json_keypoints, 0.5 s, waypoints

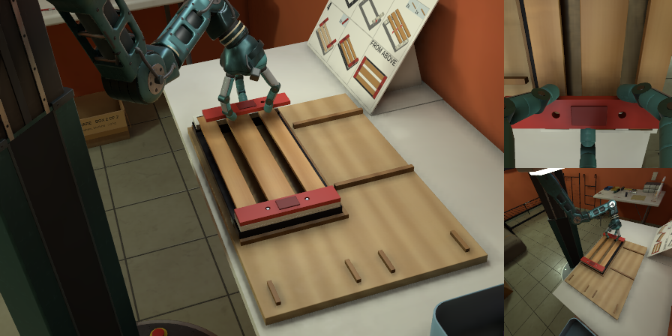R 139 403 896, 0 0 -100, -98 -22 0, 63, tips 0 -45 152, 39 23 152, -25 14 153. Base. Camera 700 -623 1590, -39 70 -59, 90 43 -7
{"arm": {"points": [138.3, 402.8, 1016.3, 179.2, 411.9, 896.5, 98.2, 393.9, 896.2], "thumb": [0.0, -45.1, 152.4], "index": [39.2, 22.6, 152.3], "middle": [-25.1, 14.5, 152.8]}, "base": [0.0, 0.0, 0.000]}

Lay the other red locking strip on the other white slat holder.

{"arm": {"points": [96.1, 424.1, 1000.7, 129.1, 431.7, 880.6, 62.3, 416.8, 880.9], "thumb": [0.0, -42.3, 152.1], "index": [33.9, 19.8, 151.5], "middle": [-8.3, 4.6, 145.2]}, "base": [-0.1, 0.0, 0.000]}
